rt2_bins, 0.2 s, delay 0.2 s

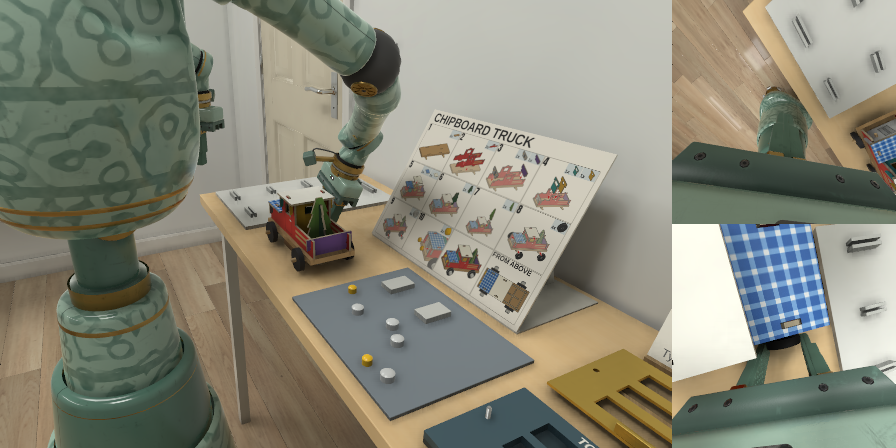R 447 -82 32, -17 35 -92, 40 88 26, 43. L 334 191 145, 0 2 -100, 34 -94 -2, 0. Base. Camera -312 -755 450, 71 59 -39, 64 -77 0

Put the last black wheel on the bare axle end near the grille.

0 128 128 128 128 128 129 119 128 128 128 128 128 128 254 128 128 128
